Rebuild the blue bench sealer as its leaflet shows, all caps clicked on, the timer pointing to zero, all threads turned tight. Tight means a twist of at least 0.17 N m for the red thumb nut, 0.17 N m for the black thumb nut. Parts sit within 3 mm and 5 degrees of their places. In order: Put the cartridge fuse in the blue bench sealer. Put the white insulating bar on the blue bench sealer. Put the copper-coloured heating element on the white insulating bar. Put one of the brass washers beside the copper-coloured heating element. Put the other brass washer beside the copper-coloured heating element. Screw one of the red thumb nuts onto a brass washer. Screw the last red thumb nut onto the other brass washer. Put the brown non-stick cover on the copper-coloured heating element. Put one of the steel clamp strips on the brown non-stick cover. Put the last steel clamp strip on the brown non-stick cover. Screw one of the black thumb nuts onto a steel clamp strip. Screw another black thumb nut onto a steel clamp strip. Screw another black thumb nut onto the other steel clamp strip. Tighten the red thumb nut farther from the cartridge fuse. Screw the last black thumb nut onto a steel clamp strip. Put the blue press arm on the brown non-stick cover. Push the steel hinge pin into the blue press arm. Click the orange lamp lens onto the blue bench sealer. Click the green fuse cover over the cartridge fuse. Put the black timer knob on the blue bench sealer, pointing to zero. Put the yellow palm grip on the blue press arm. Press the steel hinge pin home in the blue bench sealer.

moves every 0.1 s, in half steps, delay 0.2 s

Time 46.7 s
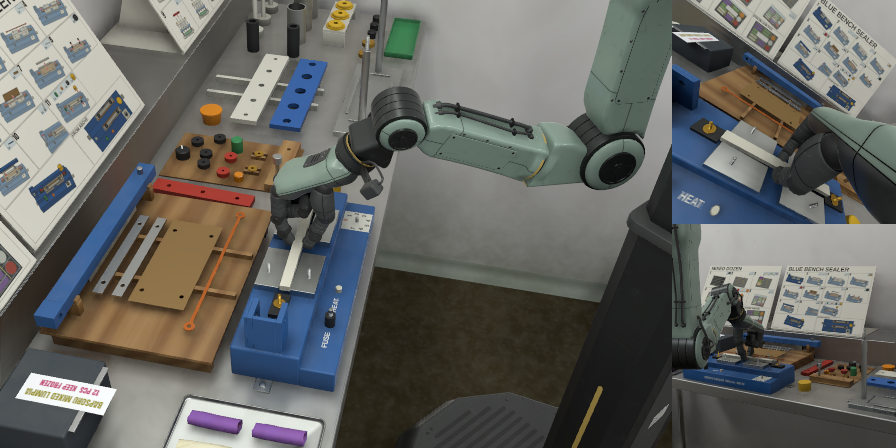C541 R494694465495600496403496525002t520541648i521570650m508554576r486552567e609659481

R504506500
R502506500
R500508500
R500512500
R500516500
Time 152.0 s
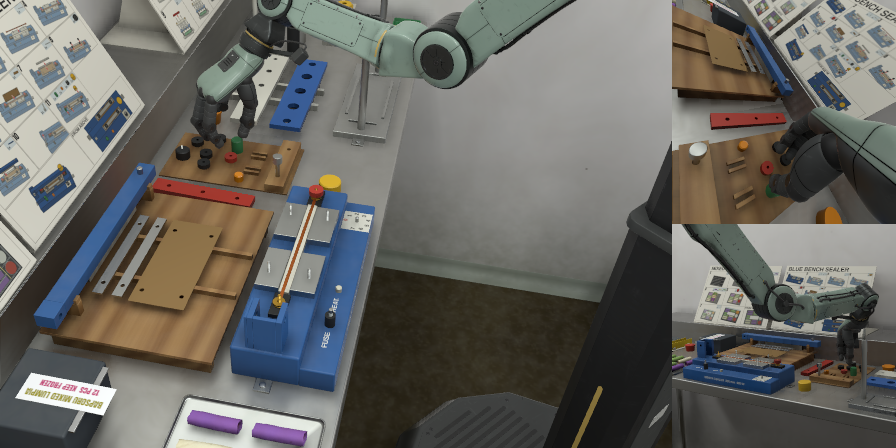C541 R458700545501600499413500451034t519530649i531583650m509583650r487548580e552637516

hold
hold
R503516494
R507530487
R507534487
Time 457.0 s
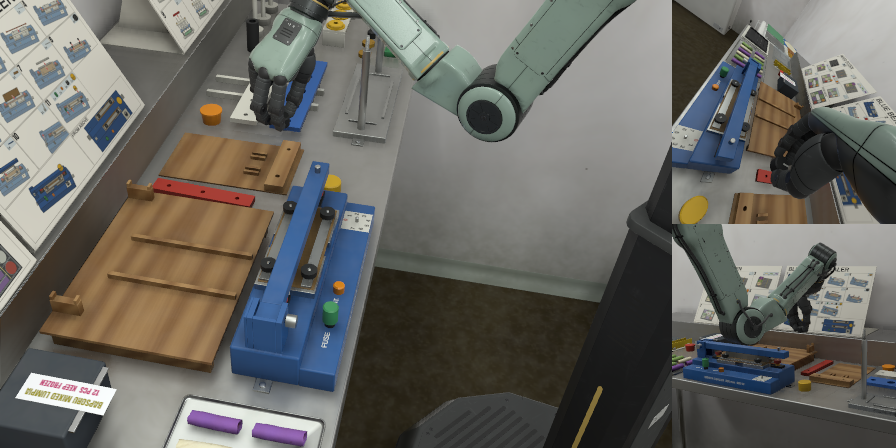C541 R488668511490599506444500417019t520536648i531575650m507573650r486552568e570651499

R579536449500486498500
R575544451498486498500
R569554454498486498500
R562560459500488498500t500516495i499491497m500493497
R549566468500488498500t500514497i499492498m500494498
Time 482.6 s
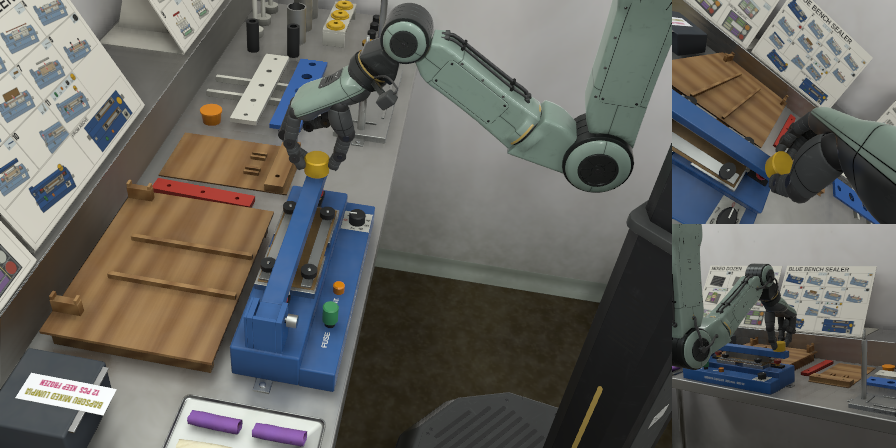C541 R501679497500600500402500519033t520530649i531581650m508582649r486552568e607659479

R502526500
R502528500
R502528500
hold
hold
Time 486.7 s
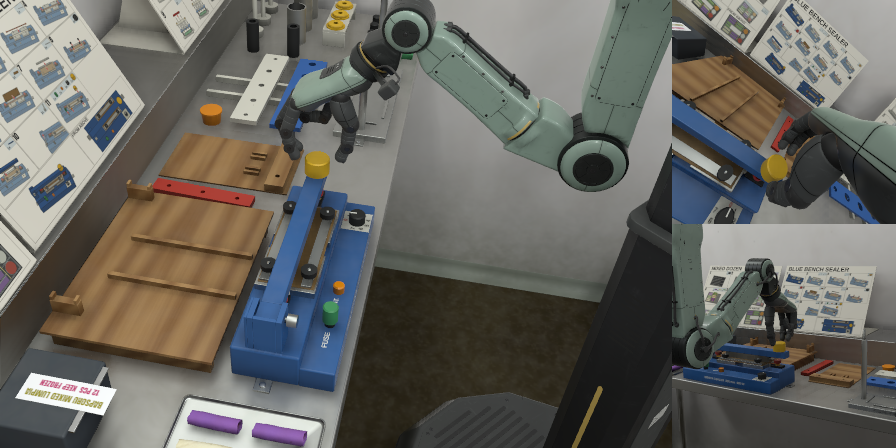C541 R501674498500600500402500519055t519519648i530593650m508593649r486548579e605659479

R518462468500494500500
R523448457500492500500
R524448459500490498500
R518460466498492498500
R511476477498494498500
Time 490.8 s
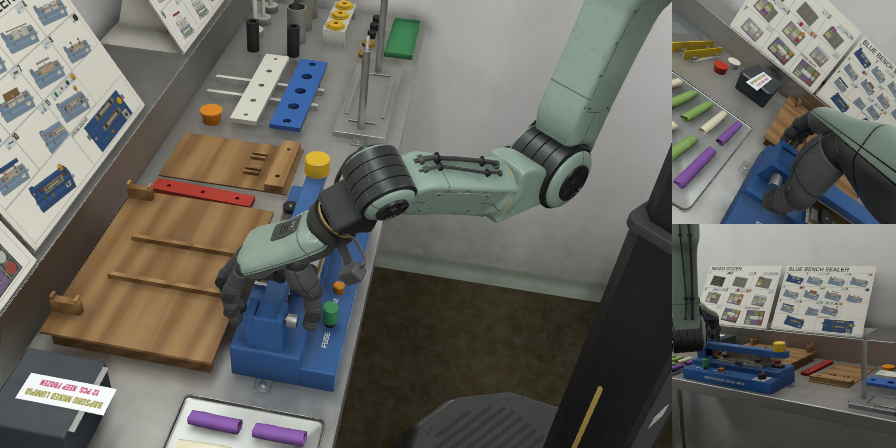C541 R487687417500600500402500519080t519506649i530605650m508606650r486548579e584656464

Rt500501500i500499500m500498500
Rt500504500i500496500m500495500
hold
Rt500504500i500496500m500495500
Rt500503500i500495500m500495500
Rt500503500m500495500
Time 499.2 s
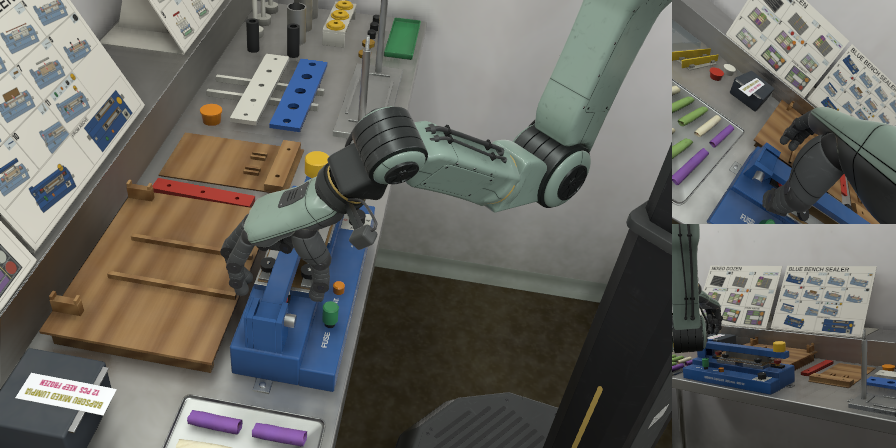C541 R490675421500600500402500518079t519507648i531605650m508606650r486548580e583656465

R529446527500494498500
R525456523500494500500
R522470520502494500500
R514484513
hold
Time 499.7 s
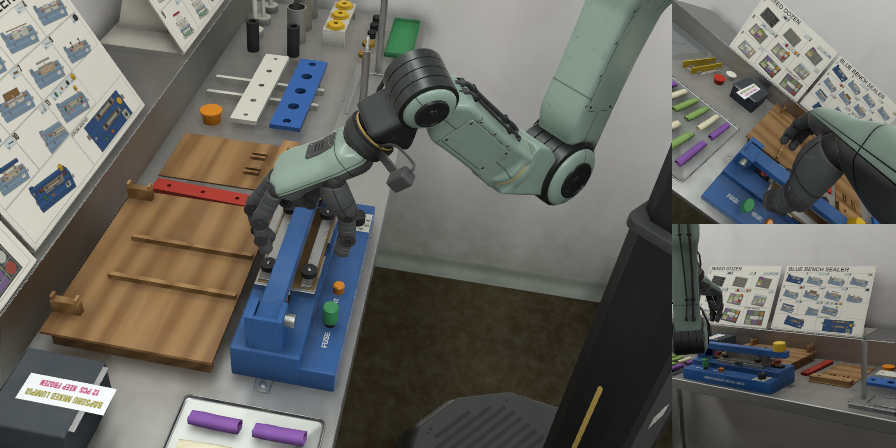C541 R497662428499600500401499512079t519507648i531605650m508606650r486548580e586656467

R500500500
hold
hold
hold
hold
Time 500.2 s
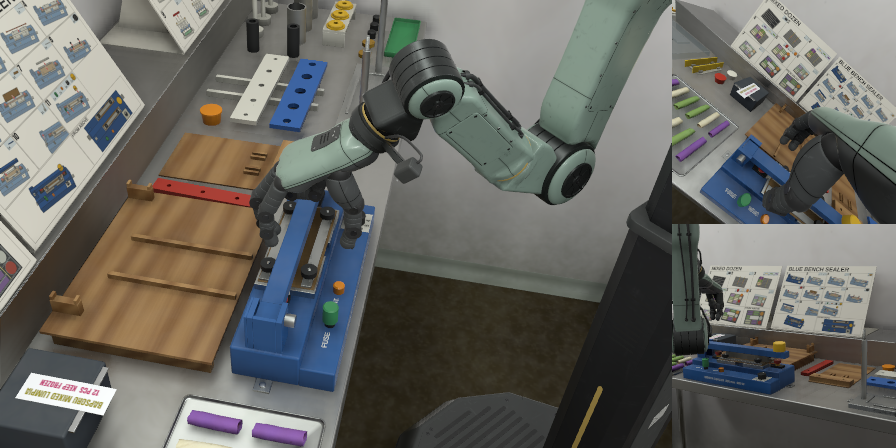C541 R499661429500600500401500511079t519507648i531605650m508606650r486548580e586657468

hold
hold
hold
hold
hold
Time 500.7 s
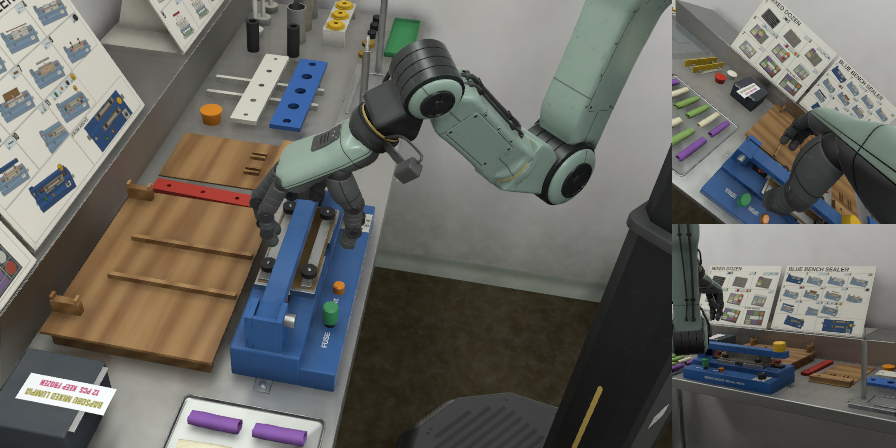C541 R499661429500600500401500511079t519507648i531605650m508606650r486548580e586657468

done
